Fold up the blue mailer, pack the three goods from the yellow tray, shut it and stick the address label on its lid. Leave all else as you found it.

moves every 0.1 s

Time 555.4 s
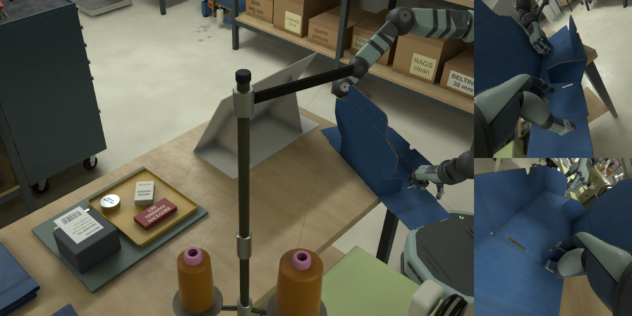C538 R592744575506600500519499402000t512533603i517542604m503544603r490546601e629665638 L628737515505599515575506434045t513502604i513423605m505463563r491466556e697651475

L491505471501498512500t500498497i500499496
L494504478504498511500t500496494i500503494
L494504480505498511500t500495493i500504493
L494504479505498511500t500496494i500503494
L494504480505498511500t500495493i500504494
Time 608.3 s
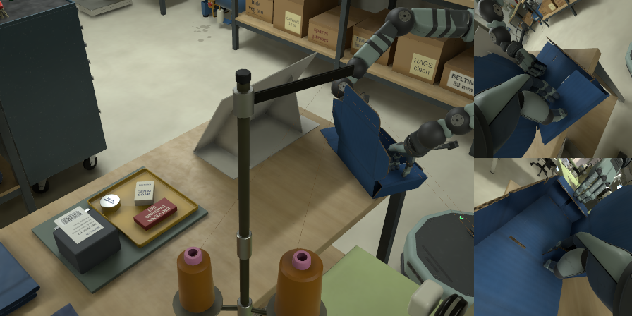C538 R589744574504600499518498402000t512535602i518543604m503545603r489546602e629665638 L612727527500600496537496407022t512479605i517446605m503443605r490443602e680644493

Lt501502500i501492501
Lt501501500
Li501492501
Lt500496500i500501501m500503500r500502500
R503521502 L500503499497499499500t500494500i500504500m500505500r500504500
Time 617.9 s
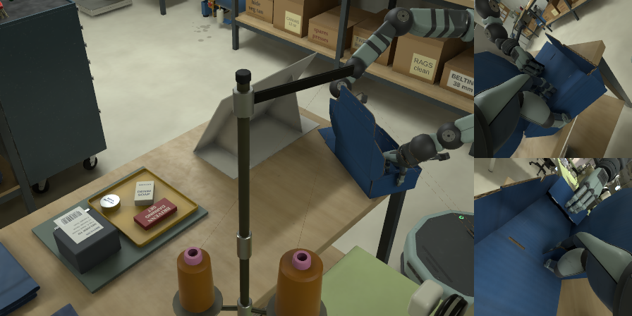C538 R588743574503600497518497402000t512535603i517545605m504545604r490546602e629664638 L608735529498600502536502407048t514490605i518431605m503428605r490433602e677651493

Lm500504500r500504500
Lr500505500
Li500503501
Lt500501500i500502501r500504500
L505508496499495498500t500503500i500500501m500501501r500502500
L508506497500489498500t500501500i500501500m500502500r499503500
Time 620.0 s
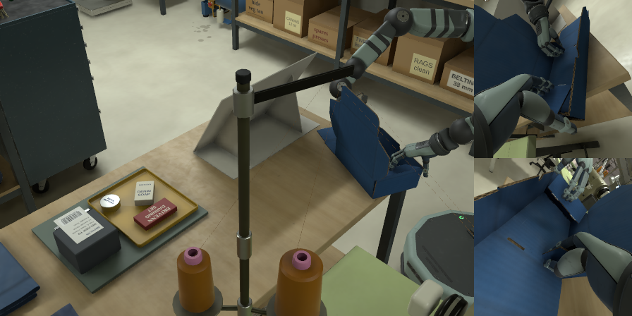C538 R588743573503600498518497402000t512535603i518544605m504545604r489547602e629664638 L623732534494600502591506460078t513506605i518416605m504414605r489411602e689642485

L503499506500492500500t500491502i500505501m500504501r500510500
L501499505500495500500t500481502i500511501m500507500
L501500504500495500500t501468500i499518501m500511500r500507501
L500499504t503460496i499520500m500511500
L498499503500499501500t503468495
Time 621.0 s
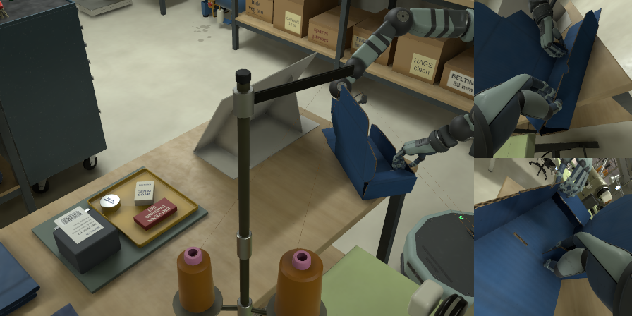C538 R588743573503600498518497402000t513535603i518545605m504545604r490546602e629664638 L621732537492600503593508463004t516463600i517448604m504446603r490427602e688642486

Lt497529504i501481501m500484502
Lt498523502m500486501
Lt499511500
Li500498500m500497500
Lt500501500m500501500
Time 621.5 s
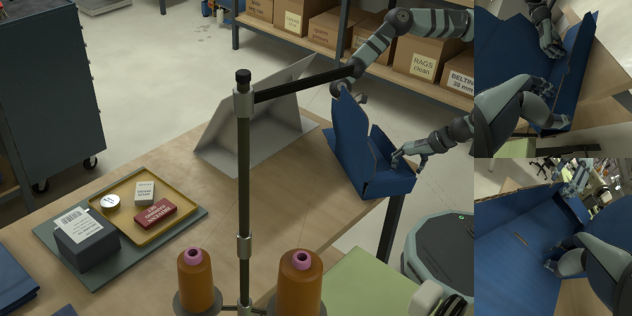C538 R588743573503600498518497402000t513535603i518544605m504545604r490546602e629664638 L621732536492600503592509461051t512493604i518429605m504428605r490429602e688642486

hold
L502499500
L503498500
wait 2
Rm500492496r500499500
hold
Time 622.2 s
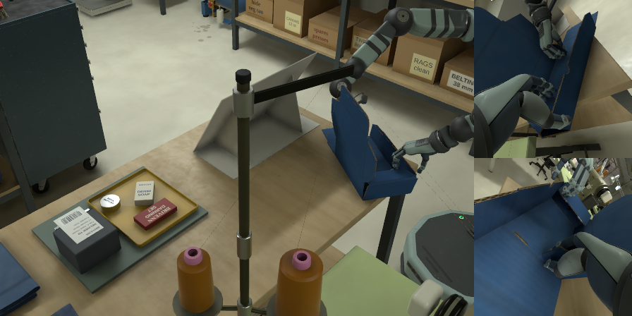C538 R588743573503600498518497402000t513535603i518544605m503545604r489546602e629664638 L622731536492600503592509461051t512493605i518429605m504429605r490429602e688642485

R501503501
R501506501
R501509501
R501512501
R501515501
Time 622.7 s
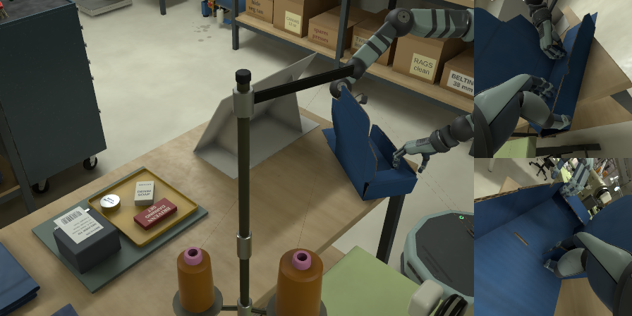C538 R588743573503600497518496402000t513535603i518544605m503545604r489546602e629665638 L622731536491600503592509461051t512493605i518429605m504429605r490429602e688642485

R501517501t505528484i498483491m501493497r501496498
hold
L498501500501500499500
R502517502
hold
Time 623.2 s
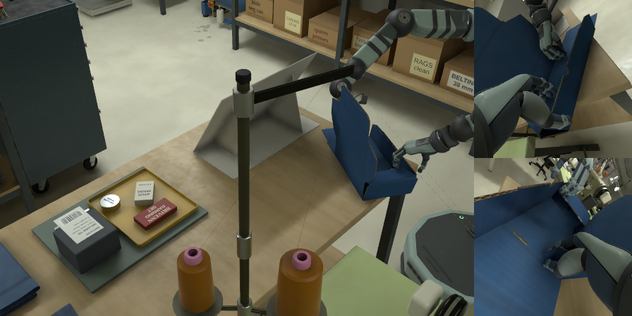C538 R587743573502600497518496402000t513535603i518544604m503545604r490545601e629665637 L622731537492600504592509461051t512493605i518429605m504429605r490429602e688642485

Lt500501500i500499500r500499500
R502519502 L499500496499505499500t500502500i500497500m499498500r500497500
L500501491499513499500t500501500i500499500r500498500
L500501488499517498500t500504500i500496500m499495500r500496500
L500501487500517498500t500501500i500499500m500498500r500499500
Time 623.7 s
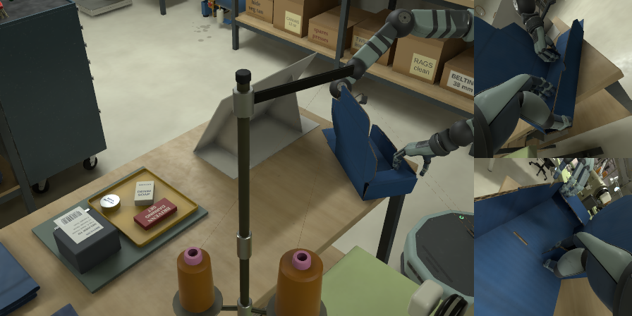C538 R587743573502600497518496402000t513535603i519544604m503545604r490545601e629666637 L623731534494600504583507445057t512495605i518426605m503424605r490425602e690643484

L499501489500513499500t500504500i500496500m500496500r500497500
L499501491500508500500t500501500i500499500m500498500r500499500
L498501492500505500500t500504500i500496500m500495500r500496500
L497501492500505500500t500502500i500498500m500498500r500498500
L497502493501505500500t500505500i500495500m500495500r500494499
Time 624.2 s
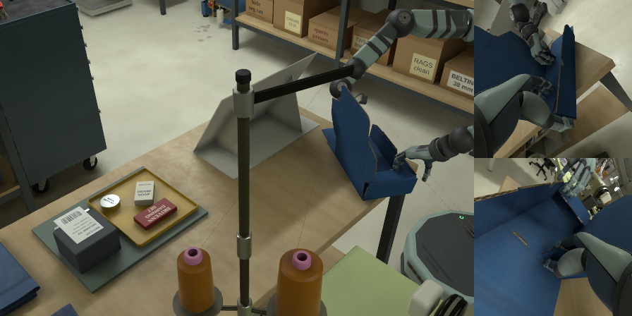C538 R587743573502600497518496402000t513535603i519544604m503545604r490545601e629666637 L622731529494600505574508434066t512499605i518422605m504419605r490421602e692644482

L497501493501505500500t500503500i500497500m499498500r500496499
L493501491502509501500t500504500i500496500m499496500r500496500
L487502490503514502500t501500500i500501500m499499500r500501500
L485502490505515503500t501500500i500501500m500500501
L485502493505514503500t500491501i500505501m500504501r500505500
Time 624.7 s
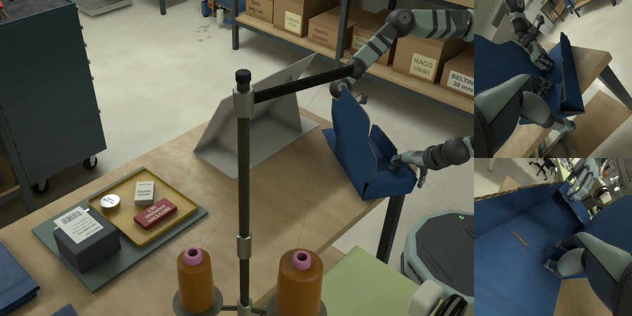C538 R587743573502600497518496402000t513535603i519544604m503545604r490545601e629666637 L618731525492599511561513422072t513502605i518420605m503415605r490419602e690648481

L485502495505512502500t501481501i500510501m500508500
L486502496505511502500t501470498i499516501m500510500r500504500
L486502496505510502500t502471495i499517499m500510499r500503500
L486502497505510502500t502473492i499518497m500510499r500504500
L486501499506511502500t500492498i500506499m500504500
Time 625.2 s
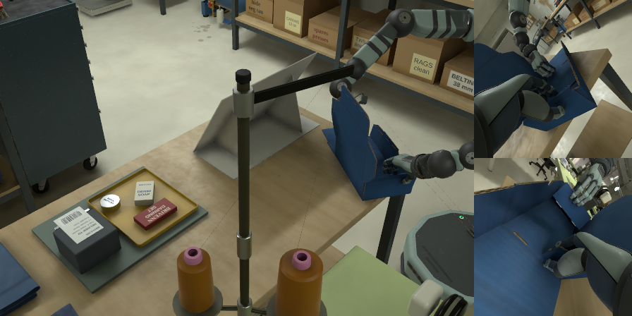C538 R587743573502600497518496402000t513535603i519544604m503544604r490545601e629666637 L611732523492597522542524412025t515472603i517439605m503430605r490425602e685656483

L487501499506511502500t499491497i500512497m500512499r500504500
L487501501504511501500t499496499i500504500m500504500r500501500
L487502503501510500500t500498500i500498501m500497500r500499500
L488504505496507499500t500498500i500496501m500493500r500498500
R503520504 L491505507490504498500t499498499m500494500r500497500
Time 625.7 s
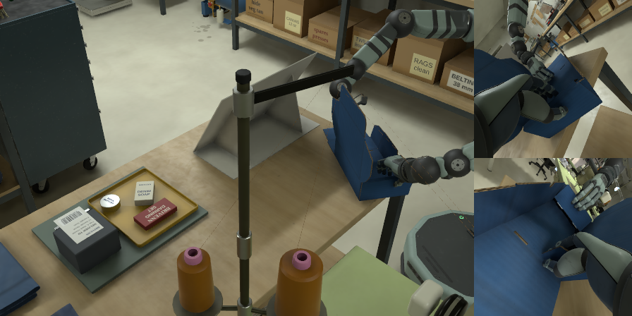C538 R587743572502600497518496402000t514534603i518543604m503544604r490544601e629666637 L606733523495597524527524407030t516477604i517438606m503430605r490426602e678663488

L494504507490502498500i500498500m500496500
L496503505494501499500t499497499i500498500m500497500r500497500
Lt498497499i499494500m500495500r500495500
Li499494499m500497500r500497500
Lt498496499i499495499m500499500r500499500
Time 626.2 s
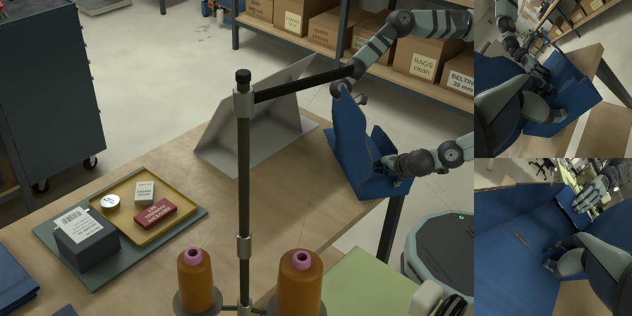C538 R587743572502600496518496402000t514534603i518544604m503544604r490544601e629666637 L606733524497599517526517405040t515481604i517432605m503425605r490421602e675660492

Lt498495499i500498500m500501500r500501500
Lt498494498i500501500m500502500r500502500
Lt498493498m500503500r500503500
L500500501m500503500r500503500
L503497498t498492499i501502500m500503500r500503500
L504496497m500503500r500503500
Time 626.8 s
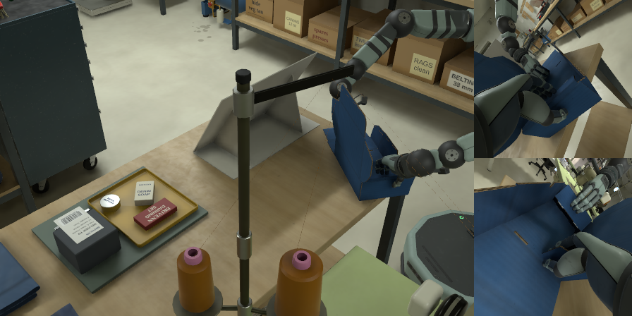C538 R587743572502600496518496402000t514534603i518544604m503544604r490544601e629666637 L606733523497599517526517405036t513479603i517431605m503428605r490424602e676660491

Lt500493499i501502501m500503500r500503500
L500500500m500503500r500503500
Lt502496499i500501500r500503500
Lt502497499i499501500r500503500
Lr500503500
Lt502498500
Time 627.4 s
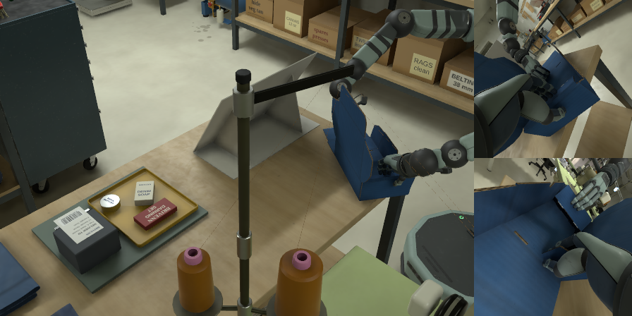C538 R587743572502600496518496402000t514534603i518544604m503544604r490544601e629666637 L607732523497599517526517405031t513476603i517432606m503431605r490430602e677659491

Lm500501500
Lt503498500
L497502500t503498499i500501499
Lt502499499
Lt501499500
Lt501500500
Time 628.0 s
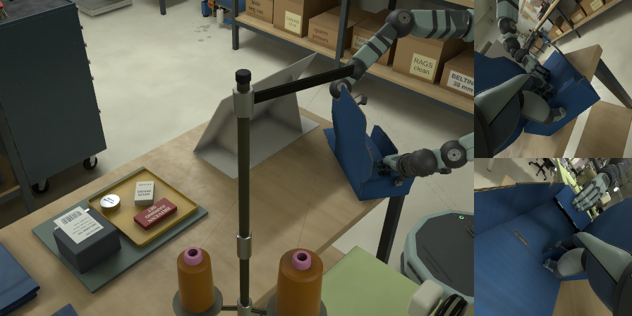C538 R587743572502600496518496402000t514534603i518544604m503544604r490544601e629666637 L607732523497599517526517405031t515477603i517433605m503432605r490431602e676659491

hold
Li500499500
Lt500500501m500501500
hold
Lt499500500
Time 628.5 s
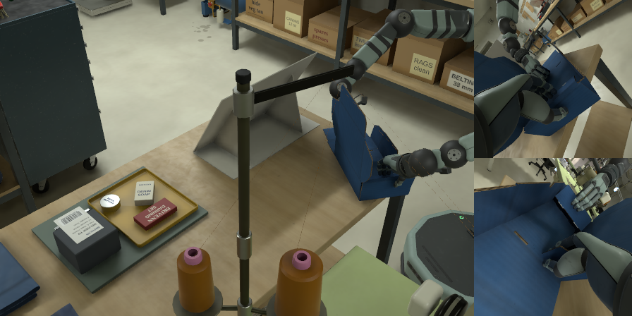C538 R587743572502600496518496402000t514534603i518544604m503544604r490544601e629666637 L607732523497599517526517405033t515478604i517432605m503432605r490431602e676659491

hold
hold
hold
Lt499498500
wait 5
L499502500498501499500
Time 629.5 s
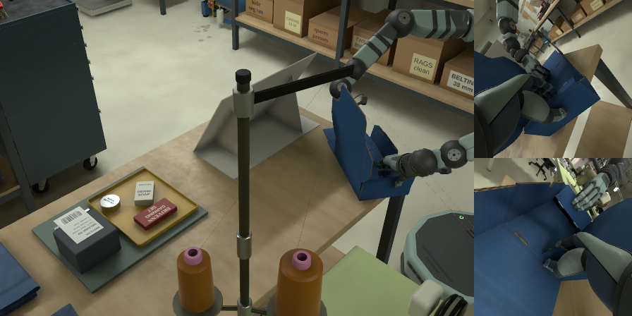C538 R587743572502600496518496402000t514534603i518544604m503544604r490544601e629666637 L607732523497599517526517405033t514478604i517432605m503432605r490431602e676659491

L499504500494502499500t500498500m500499500
L500506500491503499500
L500507500493502499500
L499507500495501499500i500500501m500501500
L498508499497500499500t500500499
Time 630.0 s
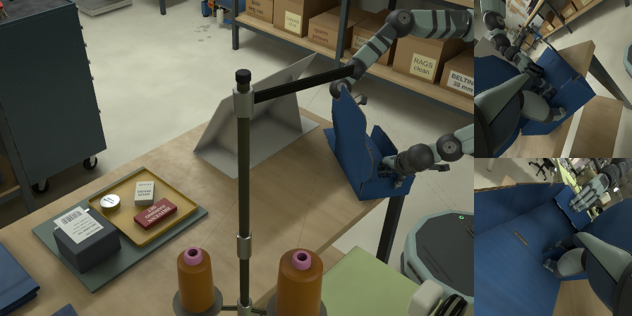C538 R587743572502600496518496402000t514535603i518544604m503544604r490544601e629666637 L607734523498600507523507403033t514477604i517432605m503431605r490431602e674656495

L498508499497500499500m500502500
L499509499t500501500i500502500
L499510499498500499500
L499511498498499499500m500503500
L499511498497499499500
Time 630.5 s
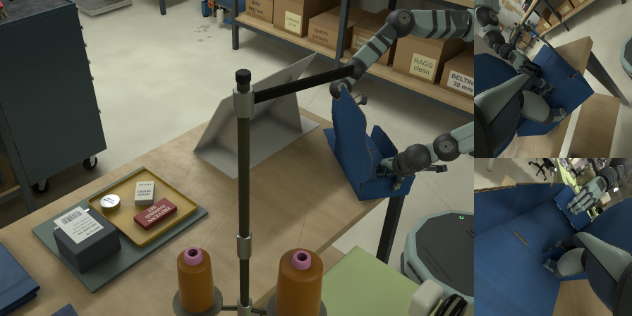C538 R587743573502600496518496402000t514535603i518544604m503544604r490544601e629666637 L606737523499600504522504403034t514478604i517431606m503430605r490431602e673657496

R503521504 L499511497i500503500
L500511497498500498500m500504500
hold
Li501504500m500505501
Lt500499499m500506500
Li500505500
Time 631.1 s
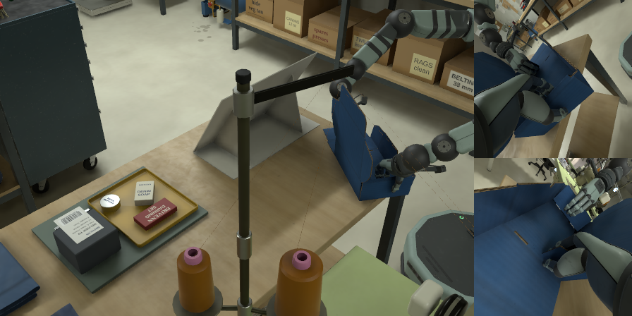C538 R587743573502600496518495402000t514535603i518544604m503544604r490544601e629666637 L606738523499600502522503402035t514479604i517431606m503430605r490431602e672658497

Lt500495499i500508500m500510500r500504500
L501509496i500509499
L501510496t499496500i500505499m500503500r500503500
L501511496i500503500m500501500r500501500
L501511496498499498500i500502500
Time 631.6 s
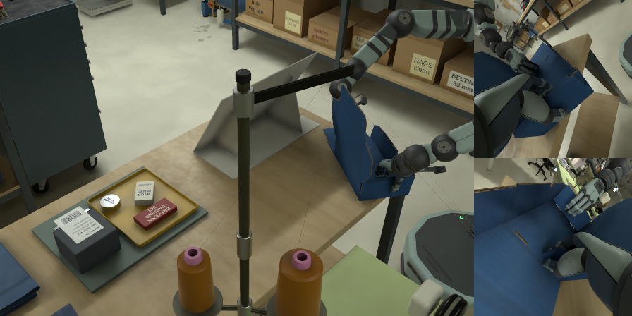C538 R587743573502600496518495402000t514535603i518544604m503544604r490544601e629666637 L606738523499600502522503402034t514478604i517432605m503430605r490432602e672658497

L501511496
L501512496497499498500t500497499r500501500
L501513496i500504500
L501513496497499498500
L500514495497499497500
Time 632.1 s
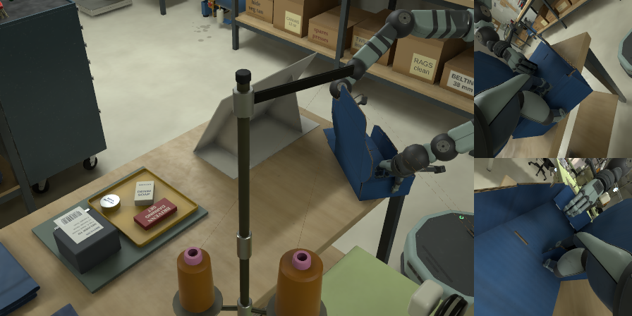C538 R587743573502600496518495402000t514535603i518544604m503544604r490544601e629666637 L606739523498600500522501402036t513479604i517431605m503429605r490432602e672658498

L500513495497499497500
L501513495
L501513494
R503522504
hold
Lr500501500
hold
hold
L501512494
hold
hold
Lr500501501
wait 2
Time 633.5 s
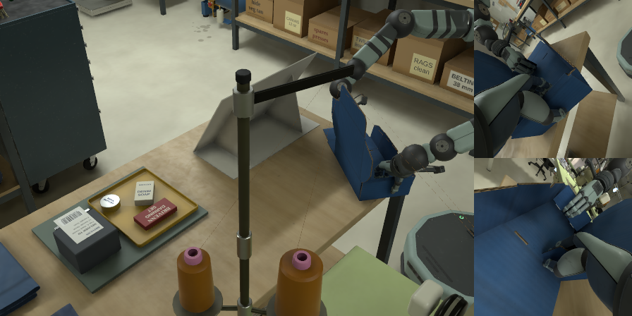C538 R587743573502600496518495402000t514535603i518544604m503544604r490544601e629666637 L606740523499600500522500402037t513478604i517430605m503428605r490430602e671658498

L502504497498496498500t500499500i500503500m500502500r500501500
L502497499498494498500t500501500i500501500m500501500
L502497499498493498500i500499500m500499500r500500499
R503522504 L501498498499493499500
L500499498499493500500t500501500i500499500m500499500r500499500
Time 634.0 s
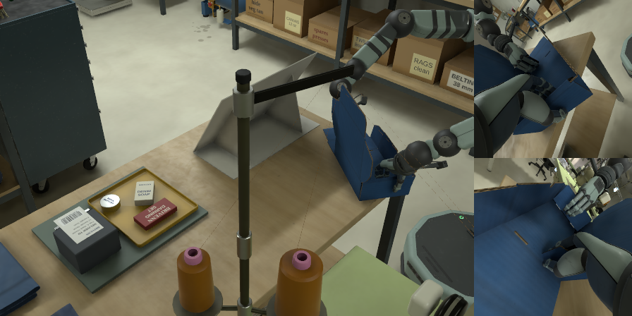C538 R587743572502600496518496402000t514535603i518544604m503544604r490544601e629666637 L607738523501600498531498405040t513479604i517428605m503426605r490428602e673654497

R503521504 L499500498500494500500i500499500m500499500e504499494
L499500498500494500500t500506500i500495500m500496500r500496500
L499500499500494500500t500514501i500492500m500492500r500493500
L499500499500493499500t500518501i500490500m500488499r500491500
L499500500500494499500t500518501i500491500m501487499r500488500
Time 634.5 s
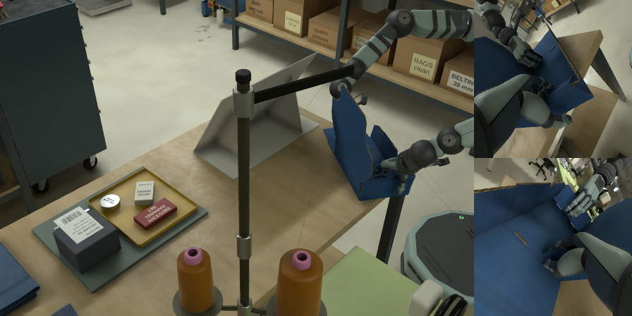C538 R587743572502600496518496402000t514535603i518544604m503544604r490544601e629666637 L607738523501600498541498409066t513495605i517417605m503415605r490417602e675653495

L499500500500494500500t500512500m501494500r500491499
L500500500500494500500i500499500m500500501r500492499
L500501499500494500500i500502500m500503500
L499501500500494500500i500503500m500504500r500502501
L499500500r500506501
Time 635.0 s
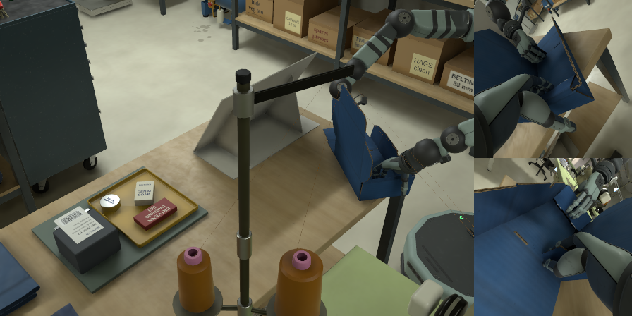C538 R587743572502600496518496402000t514535603i518544604m503544604r490544601e629666637 L608737523501600498550498414077t513504605i517416605m504412605r490410602e677651493

Lr500507501
Lm499502501r500505500
Lr499504500
Lr499504500
L504501501499498499500m500500499
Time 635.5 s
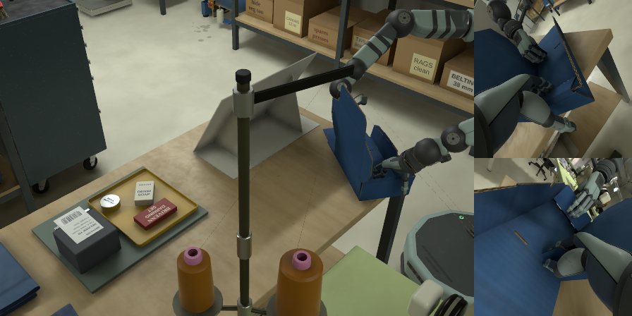C538 R587743572502600496518496402000t514535603i518544604m503544604r490544601e629666637 L608737523501600498551498414076t513504605i517417605m503414606r489415602e677651493

L515501504499495499500m500499500r500503501
L523500506498492499500m500499500
L524499507498489498500m500501500
L520499508497486498500m500502500
L514500509497483498500m500503500
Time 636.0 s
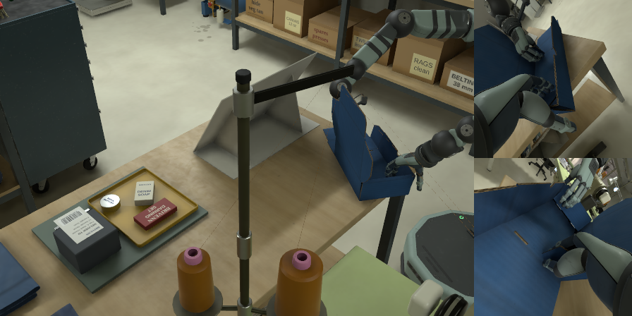C538 R587743572502600496518496402000t514535603i518544604m503544604r490544601e629666637 L619736526504600495566494425075t513504605i517417605m503415605r489416602e683644490

L507500509498481498500
L500501508499480498500e500497502
L494501507499480499500e496500504
L492501506499481499500
L490501505500483499500
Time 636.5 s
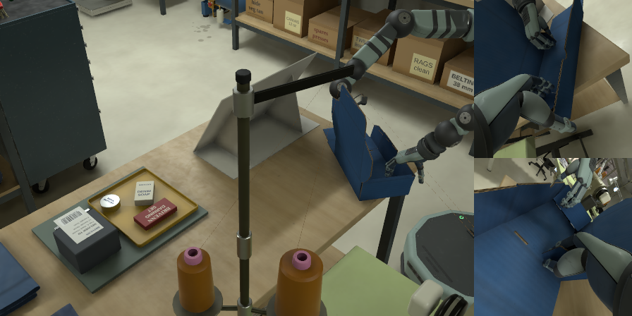C538 R587743572502600496518496402000t514535603i518544604m503544604r490544601e629666637 L619736530507600495586491449075t513504605i517417605m503416605r490417602e682641492

L487501504500487500500
L485501501500492500500
L487501499499497498500r499500500
L490500499499499498500r499499500
Lt499499500
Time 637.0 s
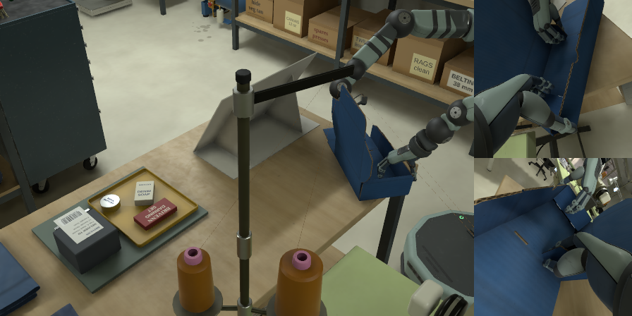C538 R587743572502600496518496402000t514535603i518544604m503544604r490544601e629666637 L613736531510599495592489461076t513505604i517417605m503417605r490417602e679642496

L497501500
Lt499498500r500499500
hold
L498502499499499498500r500499500
L496503497497496493500
L495505495496493490500
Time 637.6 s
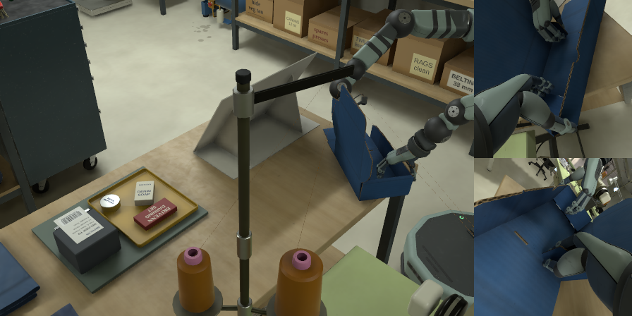C538 R587743572502600496518496402000t514535603i518544604m503544604r490544601e629666637 L613736531512599494592487462075t513505604i517417605m503417605r490416602e677642498

L496505495497490490500t498498501
L498504496498491492500r499500500
hold
L499502498499498498500t498495501
hold
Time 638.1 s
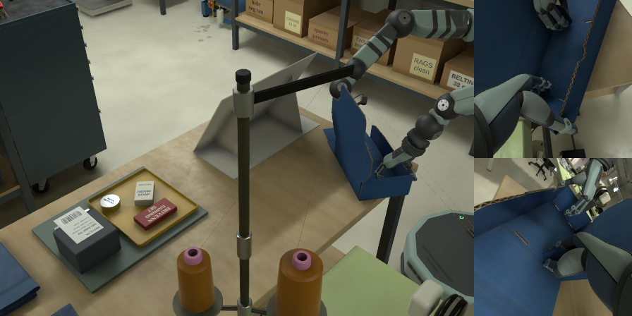C538 R587743572502600496518496402000t514535603i518544604m503544604r490544601e629666637 L613737529525597493593474474077t513507604i517417605m503417605r490415602e674642503

L498502499t498494501r499501500
Lr498502500
hold
L500502498501500500500t497498501i500498500m500498500r499500500
L502503498501500502500r499499500
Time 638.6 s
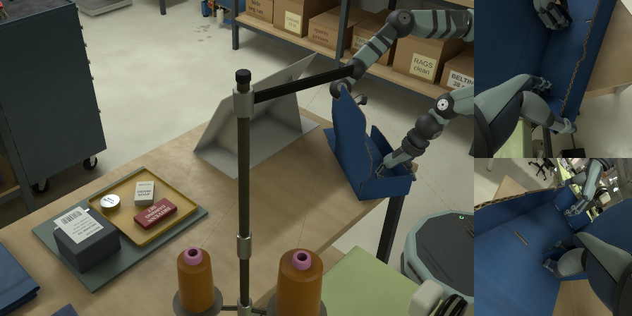C538 R587743572502600496518496402000t514535603i518544604m503544604r490544601e629666637 L613737529525596492593474475076t513505604i517417605m503416605r489415602e674642503

L505503497501500504500t498499500i500497500m500497500r499498500
L507503497501499504500t498500500m500497500r499498501
L507502496501503504500t499501500r499499501
L505501495501511503500t501503500
L503501493501517501500r500502501
